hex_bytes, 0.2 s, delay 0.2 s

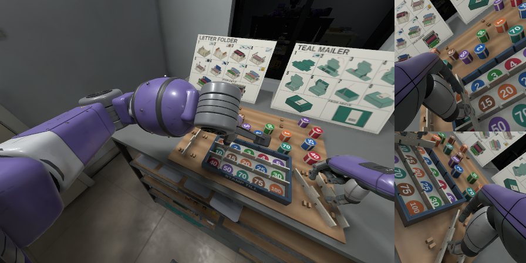R 314 333 138, 0 100 4, -11 -4 99, 25, tips 15 19 124, 15 75 126, 7 43 74, -10 40 66. L 97 316 270, 2 100 3, -46 4 -89, 12, tips 15 -28 124, 15 -66 125, 7 -44 64, -10 -42 56. Base. Camera 398, 0 70 71, 100 0 0

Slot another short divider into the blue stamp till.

800800800800800800BE98008008008008008008008008008008008007FB80781B80084081AFFF800800800800800800800800800800800800800800800
